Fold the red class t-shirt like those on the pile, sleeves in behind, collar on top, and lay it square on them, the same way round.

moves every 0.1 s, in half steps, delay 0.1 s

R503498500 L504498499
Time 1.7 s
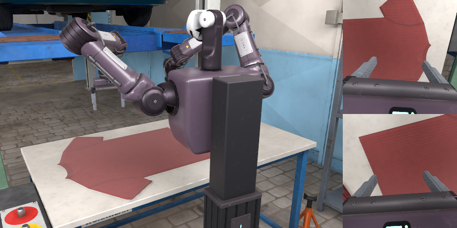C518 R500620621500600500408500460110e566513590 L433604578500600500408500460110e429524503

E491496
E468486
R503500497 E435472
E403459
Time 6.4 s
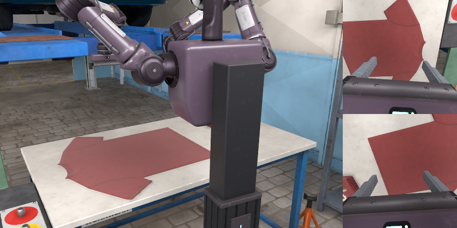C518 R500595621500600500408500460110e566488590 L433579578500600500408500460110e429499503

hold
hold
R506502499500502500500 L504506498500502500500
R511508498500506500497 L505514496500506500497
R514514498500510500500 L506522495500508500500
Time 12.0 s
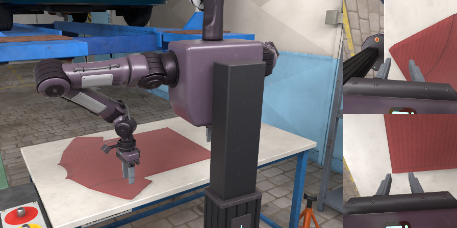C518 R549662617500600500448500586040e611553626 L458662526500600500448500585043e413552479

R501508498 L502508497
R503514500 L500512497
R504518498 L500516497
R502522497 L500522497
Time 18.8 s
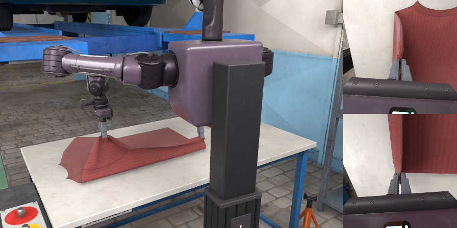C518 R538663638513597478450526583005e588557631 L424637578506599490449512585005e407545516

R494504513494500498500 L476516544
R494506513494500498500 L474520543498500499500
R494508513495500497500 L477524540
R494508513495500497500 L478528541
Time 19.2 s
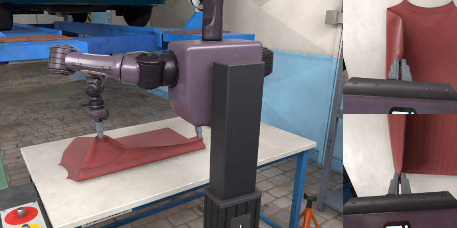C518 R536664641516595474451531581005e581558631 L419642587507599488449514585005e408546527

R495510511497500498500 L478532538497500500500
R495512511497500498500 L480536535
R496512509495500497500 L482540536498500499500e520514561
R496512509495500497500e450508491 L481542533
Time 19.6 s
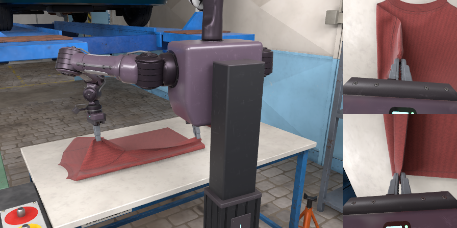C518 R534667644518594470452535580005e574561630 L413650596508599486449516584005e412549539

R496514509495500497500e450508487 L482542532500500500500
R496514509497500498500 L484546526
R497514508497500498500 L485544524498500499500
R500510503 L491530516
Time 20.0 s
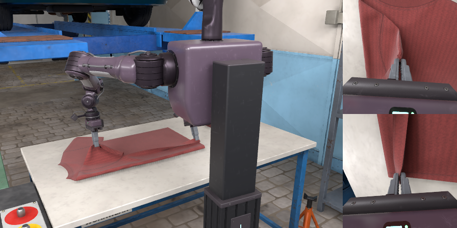C518 R532670647520592467453539579005e566563628 L409661603509598485449518584005e417555549

hold
R504498498500500500500 L504498498
hold
L502498497
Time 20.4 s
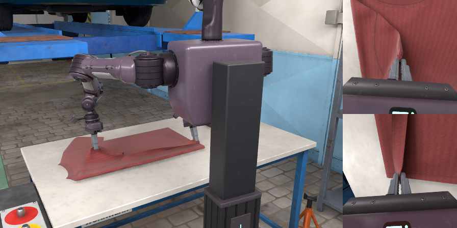C518 R532671647520592467453539579005e564564628 L409662604509598485449518584005e418556550

hold
hold
L504498498
R505498496 L505496496
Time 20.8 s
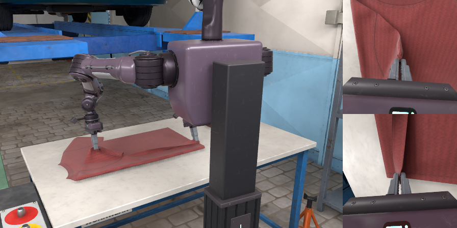C518 R532671647520592467453539579005e564564628 L409663604509598485449518584005e418556550

L505496496
hold
hold
hold
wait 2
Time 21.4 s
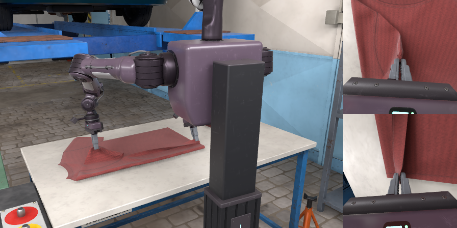C518 R532671647520592467453539579005e565564628 L409662604509598485449518584005e417556550

hold
R502500497497500500500 L504506498
R504504498 L503514500
R503506500498500499500 L500524500498500499500
R502508501497500498500 L500530500
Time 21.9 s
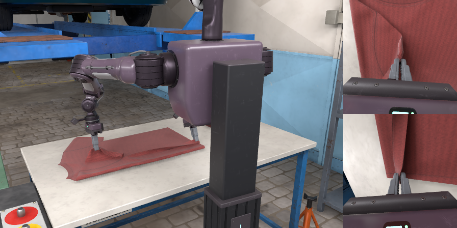C518 R532672647521592465453540578005e563565627 L409666604510598484449518584005e419559552

R500508500497500498500 L502530501
R500506500497500498500 L500530500499500502500
R501506498e467512484 L503524500
R504504498498500499511 L503516500498500499513
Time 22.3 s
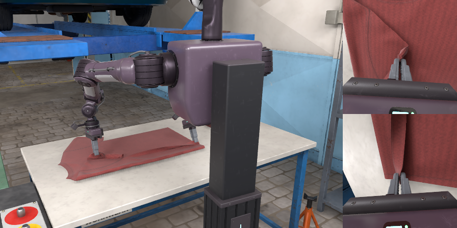C518 R531674648522590463454543577005e556568624 L408673604509598483449519584005e422563555

L504508498
hold
hold
hold
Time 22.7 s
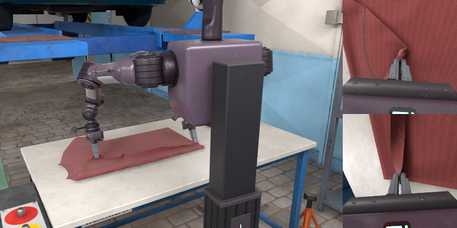C518 R532674648522590463454544577016e555569624 L409674604510598483449520584010e423565556

hold
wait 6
R505498493 L502496497
hold
R506496495
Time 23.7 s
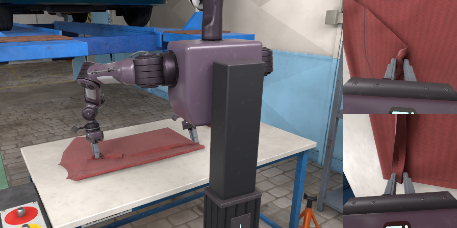C518 R532674648522590463454544577016e556568624 L408674604510598483449520584018e423564556

hold
hold
hold
hold
R502498497502500501500 L501498498502500501500
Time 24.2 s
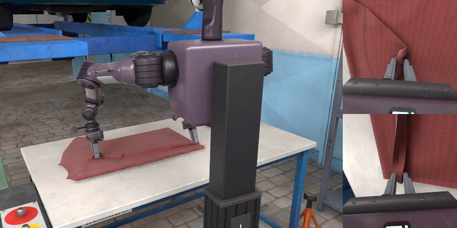C518 R532674648522590463454544577016e556568624 L408674604510598483449520584018e423564556

R500498500503500502500 L499498502503500502500
R499498504507500505500 L497496508505500503500
R499500509508500506500 L494496513507500505500
R495498514508500506500 L491496516508500506500
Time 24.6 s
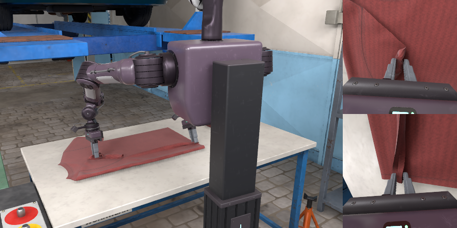C518 R531674650519592467452538579016e559567625 L407674607508599487449515585018e422564555

R493496517511500505500 L489496519508500506500
R489496519514500508500 L487496522509500504500
R488496521513500509500 L487496525511500505500
R488494523515500510500 L487494525510500507500
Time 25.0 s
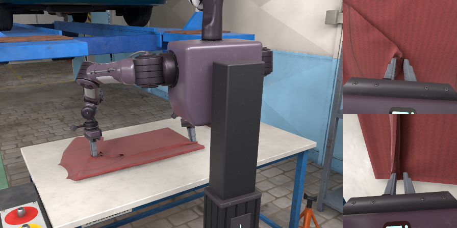C518 R528674654515596475451529582016e563564627 L404674612504600493448508585018e422564555

R486492527517500510500 L485490528510500507500
R486488527516500509500 L486486527508500506500
R485486524515500510505 L489482522508500506505
R485480524513500509500 L491476516507500505500
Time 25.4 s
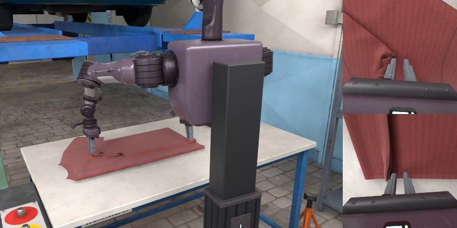C518 R524672661508599487449515585016e568561629 L400671618500600500448500586018e423564556

R487472525513500506510 L493470510505500503509
R487464522510500507500 L497466508
R489460519510500507506 L498460506503500502511
R493460517510500507500 L500460503
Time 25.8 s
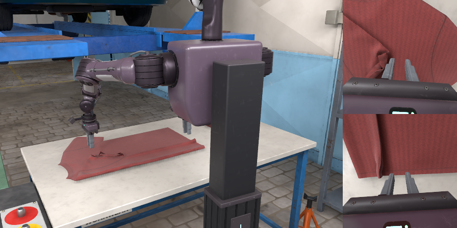C518 R520664667502600496448504585029e571556630 L398663621498600503448496586029e421560555

R494462513507500505500 L500464500502500501500
R496470509505500503500 L503472500502500501500
R497478508 L503478500
R500488503502500501500 L502488497
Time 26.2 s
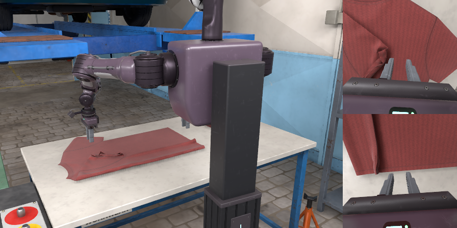C518 R519658669500600499448500586029e573552630 L398658621497600504448495586029e419556553

hold
hold
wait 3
R503500500
hold
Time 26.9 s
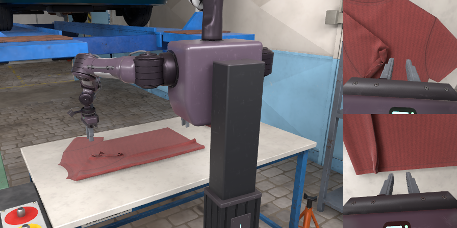C518 R519658669500600500448500586029e573552630 L398658621497600504448495586029e419556553

hold
hold
L506498495500494500503
L510498490500488500505
L515498486500484500500
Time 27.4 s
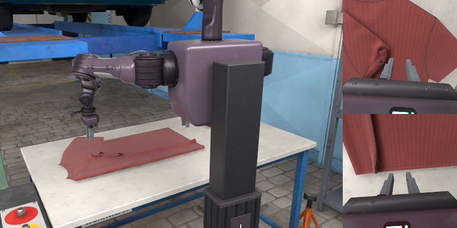C518 R519658669500600500448500586029e573552630 L399658621497600503445495583029e419556552

L519498484501478498509
L522500479500472497500
L525502476498466499504
L527504473498464499500
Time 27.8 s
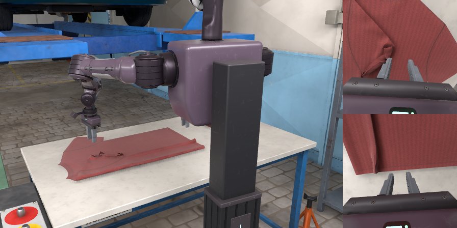C518 R519658669500600500448500586029e573552630 L403658617497600503428496570042e416557548

L529506474500462497505
L528508471498462496500e496504492
L529508469497464498503e497504490
L530508472498464499500
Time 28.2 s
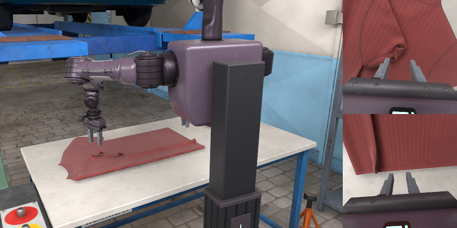C518 R519658669500600500448500586029e573552630 L408660611499600501413498549050e414558543

L531510470498464499500
L532514466500466497500
L533520460500470497505
L534526463500472500500
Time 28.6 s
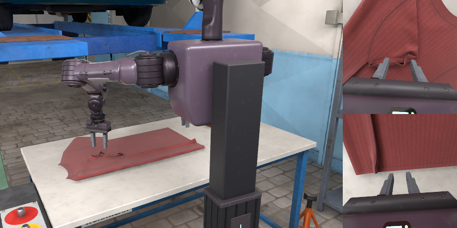C518 R519658669500600500448500586029e573552630 L415663605500600500403500524055e411561537

L532530466500472500500
L525528476500476500500
L518526488500480500500
L510524500
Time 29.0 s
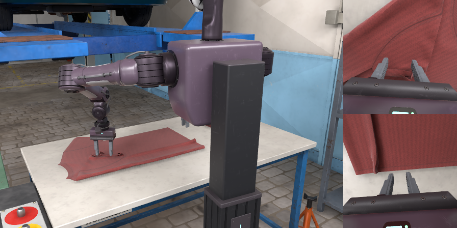C518 R519658669500600500448500586029e573552630 L420670598500600500400500505055e411565534

L505522506
L502516511500500500500
L501510516
L503504520
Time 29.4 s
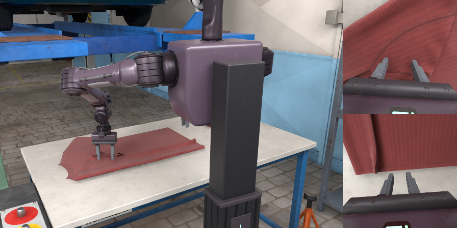C518 R519658669500600500448500586029e573552630 L421674601500600500400500501055e413567538

L502500521
L501498526
L502498528e518502537
L504498532e519500538
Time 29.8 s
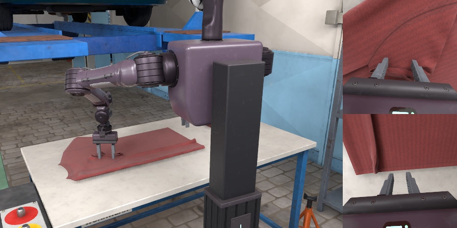C518 R519658669500600500448500586029e573552630 L421675606500600500400500502055e415568543

L504498532
L504496530
L502496528
L500498527
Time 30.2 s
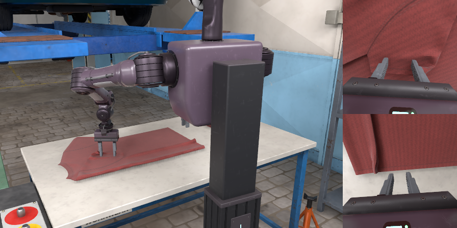C518 R519658669500600500448500586029e573552630 L421675614500600500400500502055e419568549

L503498527
L503498527
L501498526
L503498524
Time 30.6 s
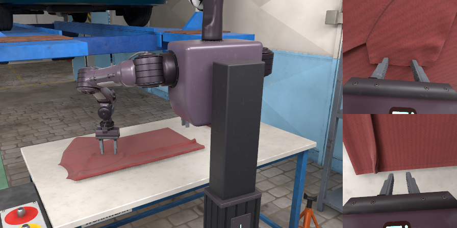C518 R519658669500600500448500586029e573552630 L421675621500600500400500502055e423569555

L503496524
L504494522500504500500
L502492521500508500500
L502486521502512501500
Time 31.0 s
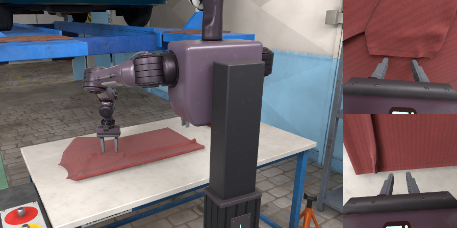C518 R519658669500600500448500586029e573552630 L421675626500600500400500504055e428570560

L504480522502514501497
L503478517500514500500
L500476510500516500500
L495476507500522500500
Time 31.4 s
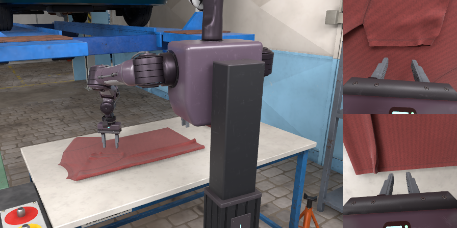C518 R519658670500600500448500586029e573552630 L421671630500600500401500514052e430568564

L492474501500526500495
L488474496500526500500
L482472494499528502500
L479470492500528500500
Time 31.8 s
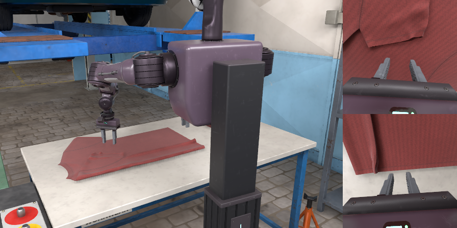C518 R519658669500600500448500586029e573552630 L419665631500600500406500533047e430564564

L477470491502526501497
L477474488500522500500
L479476488500518500500
L484482488500514500500e502486504
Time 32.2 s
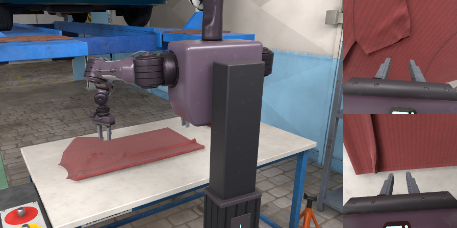C518 R519658669500600500448500586029e573552630 L413660630500600500414500551044e427560562

L490486490500510500500
hold
L501496496
hold
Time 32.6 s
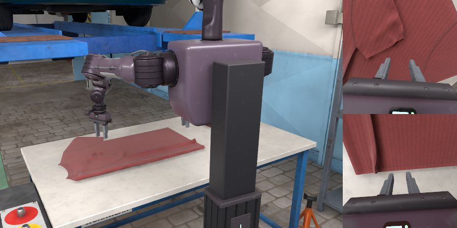C518 R519658669500600500448500586029e573552630 L411658629500600500417500556044e426558561

hold
hold
B504501500
B512502500
R500500500 B521503500
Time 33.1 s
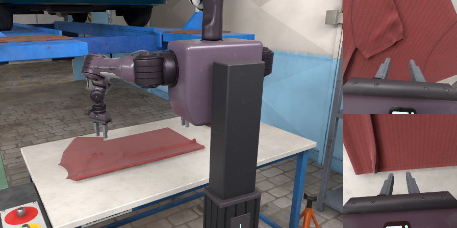C518 R518657671499600500448500586029e572552632 L410657630500600501417500556044e425558563

B528505500
B534506499
B537506499
B539506500
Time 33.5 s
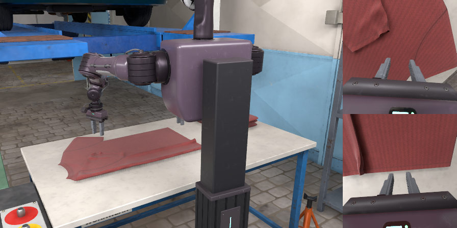C518 R510658684500600500448500586029e564552644 L402658644500600500417500556044e418558576

B538506500
B536506499
B532505499
B526504500
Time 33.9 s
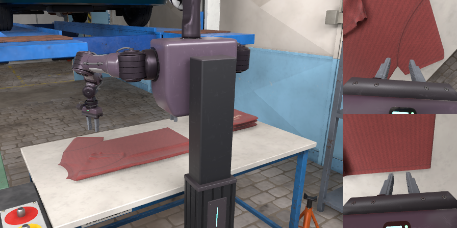C518 R501658697500600500449500586029e556552658 L393658657500600500417500556044e408558589

B519503500
B511502500
hold
hold
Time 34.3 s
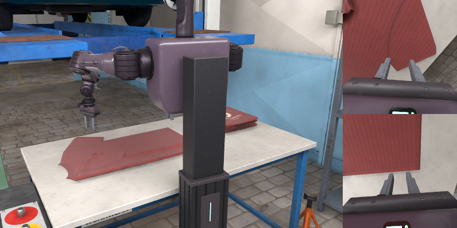C518 R498658702500600500448500586029e553552663 L390658662500600500417500556044e405557594

hold
hold
hold
hold
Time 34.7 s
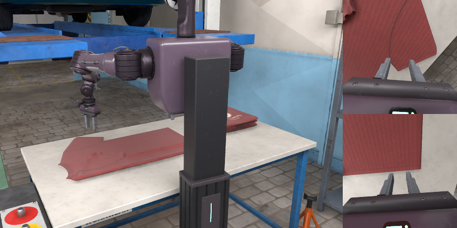C518 R498658702500600500449500586029e552552662 L390658662500600500417500556044e405558594

hold
hold
hold
hold
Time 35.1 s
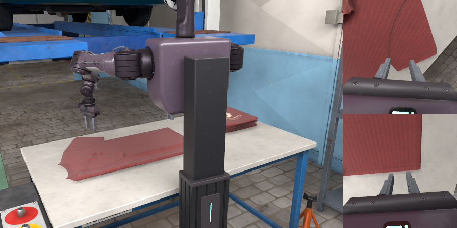C518 R498658702500600500448500586029e553552663 L390658662500600500417500556044e405558594

hold
R501498498e493510500 Le507510507
Re496512499 L502498497e505514506
Re497514500 Le504514505
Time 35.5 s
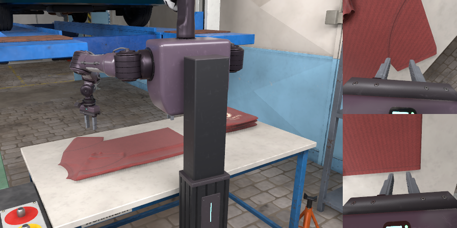C518 R498658702500600500448500586029e553553663 L390658662500600500417500556044e405559593

Re498514499 Le502514504
Re498518499 L503496495e502520504
Re498518499 Le502522504
Re498520499 Le504522505
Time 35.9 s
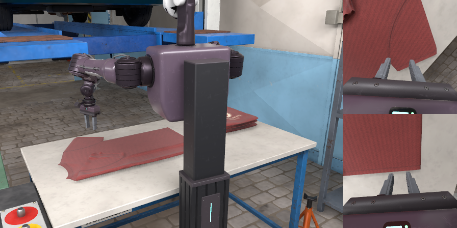C518 R498658702499600500449500586029e555556663 L390657662500600500417500556044e403562592

Re497520498 Le504520505
Re497520498 Le504522505
Re497520498 Le504522505
Re497520498 Le505520506
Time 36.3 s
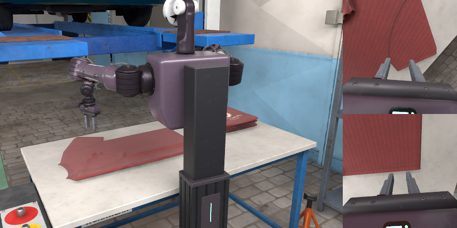C518 R498658702500600500449500586029e556559662 L390657662500600500417500556044e402565591

Re495520497 Le507520507
Re495522497 Le507524507
Re495522497 L502498497e507524507
Re495522497 L502500497e507522507
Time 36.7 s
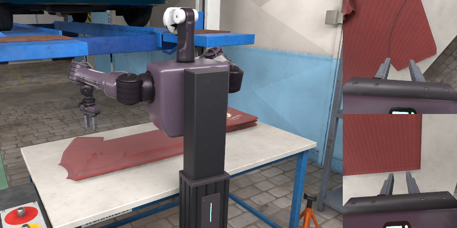C518 R498658702499600500449500586029e557563662 L390657662500600500417500556044e402569590

Re493522495 Le507522507
hold
R502500497e491512499 Le507512510
hold
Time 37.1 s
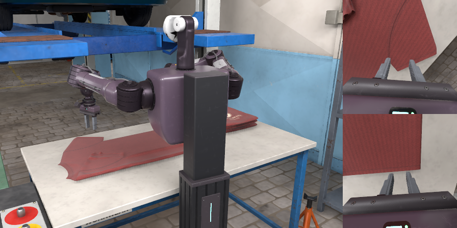C518 R498658702500600500448500586029e558566661 L390657661500600500417500556044e402572589

R504502498
hold
hold
hold
R501500498 L500502500499504502500
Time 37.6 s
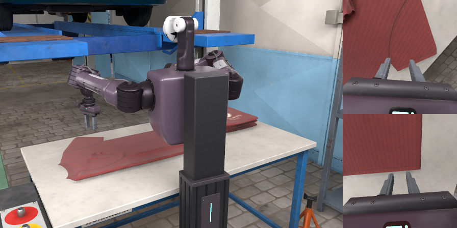C518 R498658702500600500448500586029e558566661 L390657662500600500417500556044e402572589

R500502500500500500503 L497502500498508503500
R500504503 L494502501498512506500e519492521
R499504504 L492504501498518506500
R498504503 L489504505497522508500e526496528
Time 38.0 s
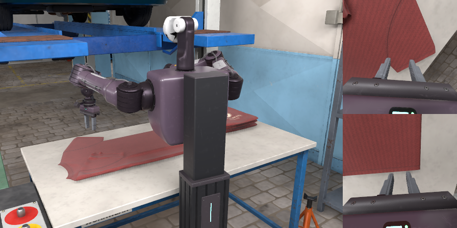C518 R498659703500600500448500586032e557567661 L389658663497600499423498564044e405571592

R498504506 L485506504495524511500e530498531
R497506508 L485506507495528511500
R497508508500500500503 L485506507495530511500
R498508506 L483508507495528511500
